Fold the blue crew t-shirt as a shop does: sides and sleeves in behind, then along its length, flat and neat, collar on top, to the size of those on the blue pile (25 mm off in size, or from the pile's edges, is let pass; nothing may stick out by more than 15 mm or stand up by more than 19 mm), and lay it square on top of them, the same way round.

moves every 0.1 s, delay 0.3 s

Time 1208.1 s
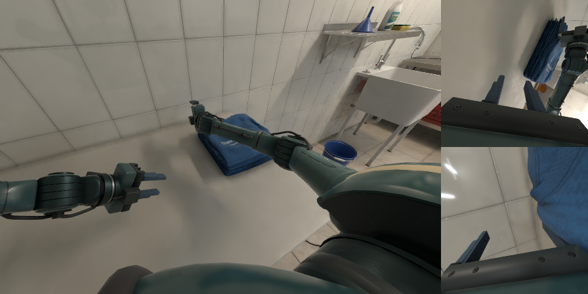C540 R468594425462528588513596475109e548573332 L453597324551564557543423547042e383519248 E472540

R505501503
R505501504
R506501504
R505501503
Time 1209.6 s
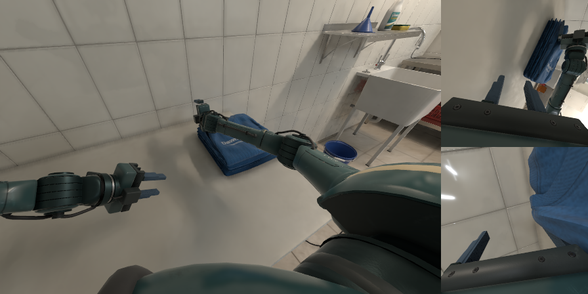C540 R472594428462528588513596475109e551572333 L453597324551564557543423547042e384519248 E472540

R497496499
R496495498
R494494497
R492494495
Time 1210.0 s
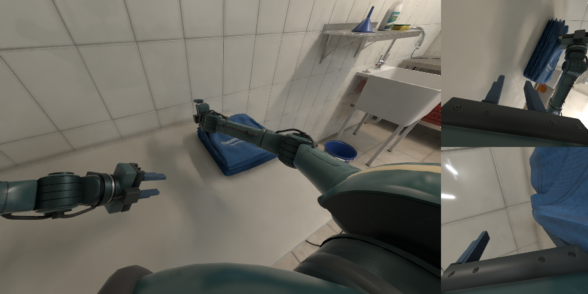C540 R472593428462527588514596476110e551572333 L453597324551564557543423548042e383519248 E472540

R490493494
R489492493
R491491493
R494490494
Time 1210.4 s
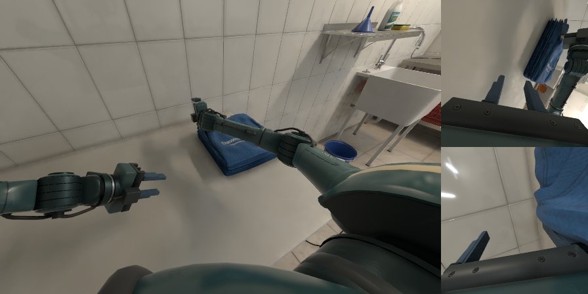C540 R468590426462527588514596476110e550571333 L453597324551564557543423548042e383519248 E472540

R498488495499499500500
R501487496499498500500
R502486497499498500500
R502485497498499500500
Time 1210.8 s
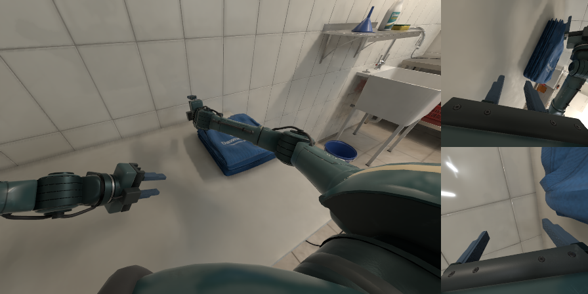C540 R466586423462528588514596476110e549569334 L453597324551564557543423548042e384519248 E472540

R503484497498499499500
R504484497498498499500
R505485498
R504487498499499500500
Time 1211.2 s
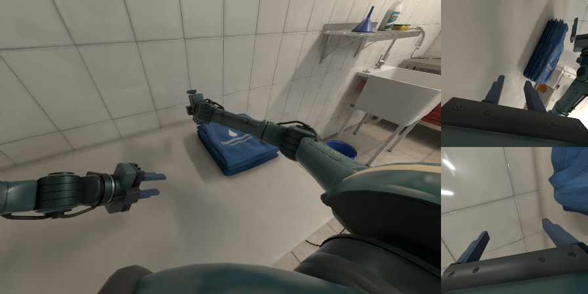C540 R467579421460530587515595474110e552566335 L453597324551564557543423547042e384519248 E472540

R505488499499499500500
R504490499
R503494499
R501498500
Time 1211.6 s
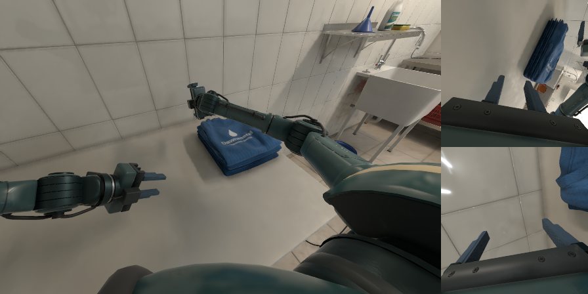C540 R469573421458532585516595472110e556562336 L453597324551564557543423548042e384519248 E472540

hold
hold
hold
R501501501
R502503503501500501500
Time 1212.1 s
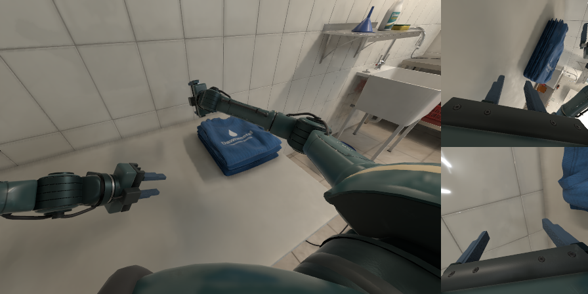C540 R469572420458532585516595472110e556562336 L453597324551564557543423548042e383519248 E472540

R503504504
R503504503501499501500
R503503503501499501500
R504504503501500501500
R503504503502500501500
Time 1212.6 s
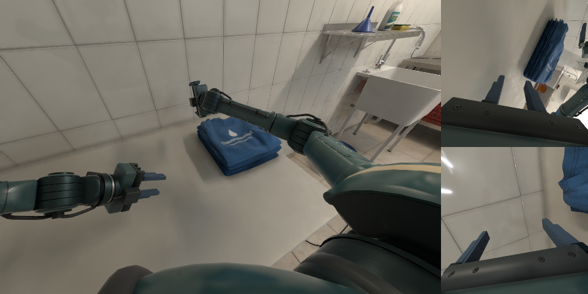C540 R470573422457530585515595474110e557563336 L453597324551564557543423548042e384519248 E472540

R502504503
R502503503501499501500
R502503503502499501500
R504504503
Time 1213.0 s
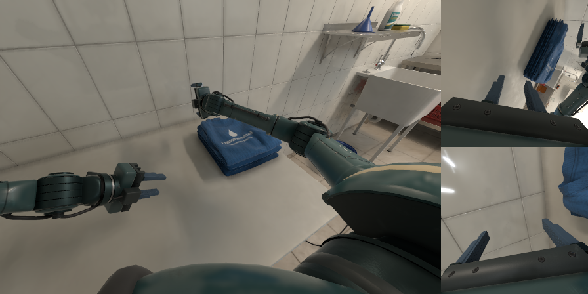C540 R472575423457528586514596475110e558564335 L453597324551564557543423548042e383519248 E472540

R503504503501500501500
R503503503502500501500
R502504503502500501500
R502504503502499502500
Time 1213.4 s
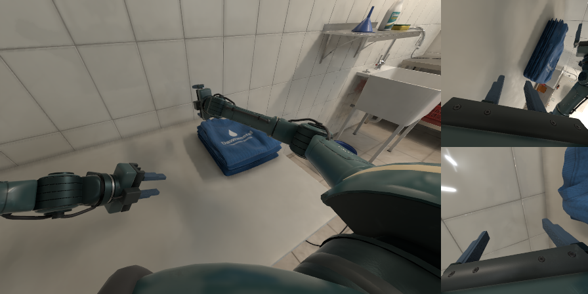C540 R473576424455526586513597478110e559565335 L453597324551564557543423548042e383519248 E472540

R502504502
R503504502502500501500
R502504502502500501500
R501505501502499502500
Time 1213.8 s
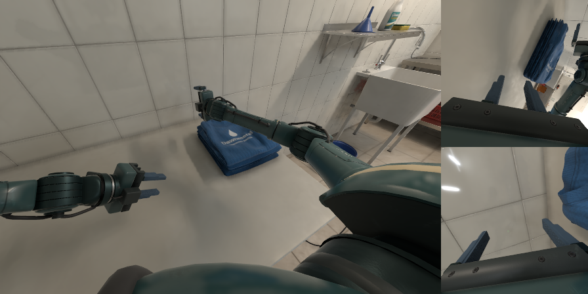C540 R474578426454522586511597480110e559567334 L453597324551564557543423548042e383519248 E472540

R501504501
R500506501502500501500
R500505500
R500506500
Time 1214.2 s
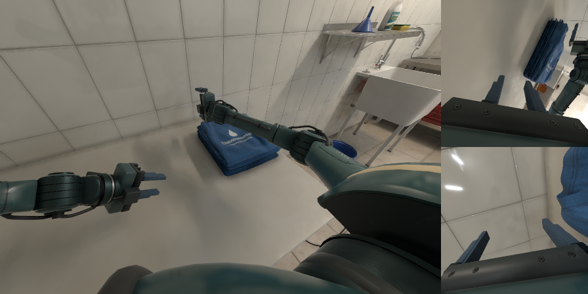C540 R475580426453519586509598483110e559570333 L453597324551564557543423548042e383519248 E472540

R500505500501500501500
R500505500
R500505500501500500500
R500506500501500500500
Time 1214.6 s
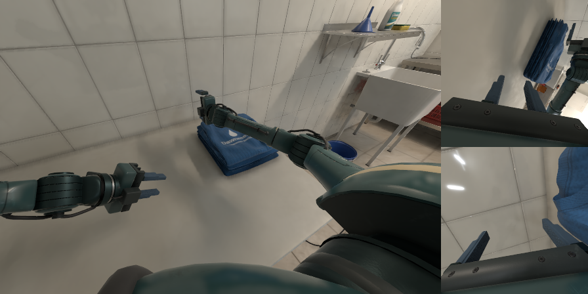C540 R475582426453517587508599485110e558573332 L453597324551564557543423547042e383519248 E472540

R500506500
R500505500501500501500
R500505500
R499505500
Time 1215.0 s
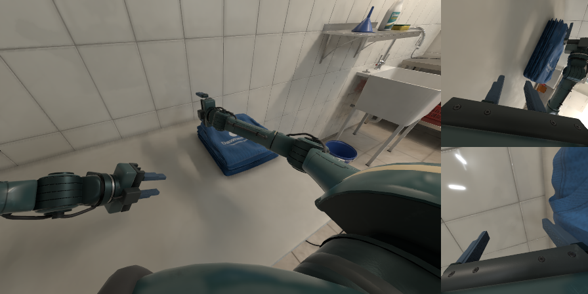C540 R475585426453516587508599486110e558575331 L453597324551564557543423548042e383519248 E472540

R499503499501500500500
R498502498e499500500
R496501498
R496501498
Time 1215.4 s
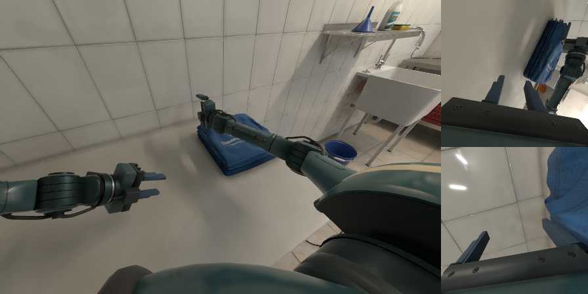C540 R474586426453514587507599488110e557577330 L453597324551564557543423548042e384519248 E472540

R495502498
R495502498
R496502498
R497503498
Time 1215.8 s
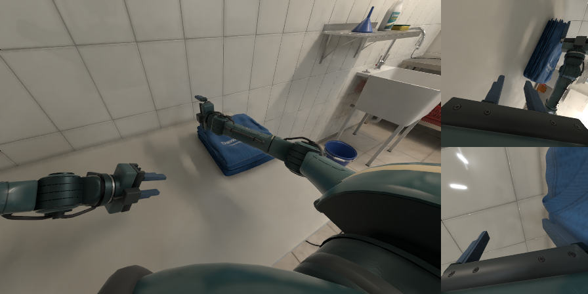C540 R472587425453514587507599488110e556577330 L453597324551564557543423548042e383519248 E472540

R498504499
R499505499
R499505499
R499505500
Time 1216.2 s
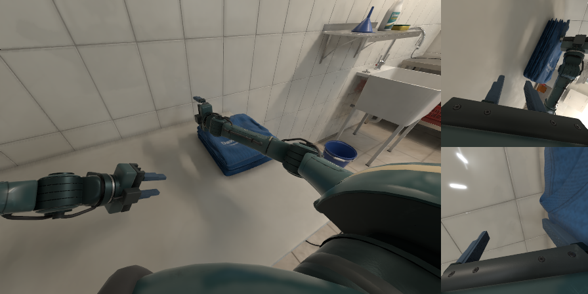C540 R471589425453514587507599488110e555578330 L453597324551564557543423548042e383519248 E472540

R500505500
R500505500
R500505500
R500505500
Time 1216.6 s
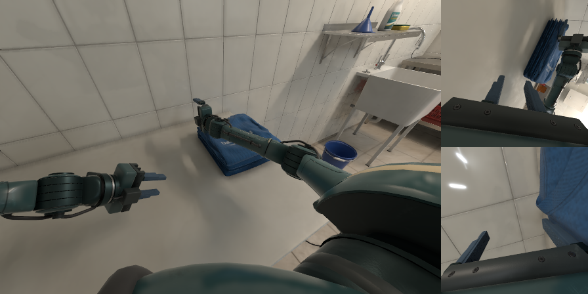C540 R471591424453514587507599488110e554579329 L453597324551564557543423548042e383519248 E472540

R500506500
R500507500
R500508500
R500509500
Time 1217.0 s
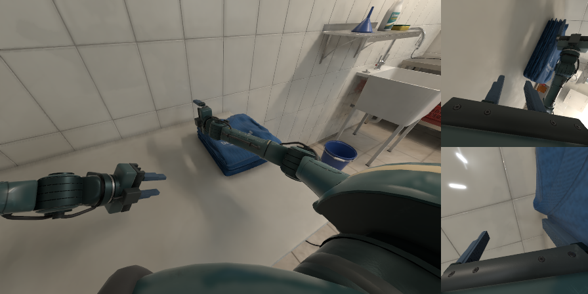C540 R471592425453514587507599488109e554580329 L453597324551564557543423547042e383520248 E472540

R500501500
hold
hold
R500502500
